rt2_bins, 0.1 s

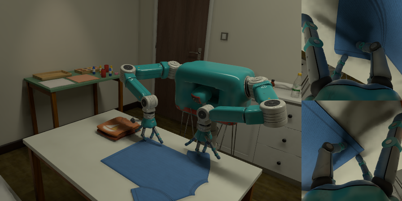R 426 -144 15, 0 0 -100, -100 -1 0, 32, tips 0 -23 123, 95 0 110, 0 23 123, -95 0 110. L 353 150 19, 0 0 -100, 100 1 0, 31, tips 0 23 123, 92 0 112, 0 -22 123, -91 0 113. Base. Camera 1326 646 655, -71 -62 -33, -66 75 3

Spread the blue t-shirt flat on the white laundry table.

0 128 128 127 128 128 128 189 128 128 128 128 128 128 128 128 128 128 128 128 128 128 126 128 128 128 192 128 128 128 128 128 128 128 128 128 128 128 128 128 128 128
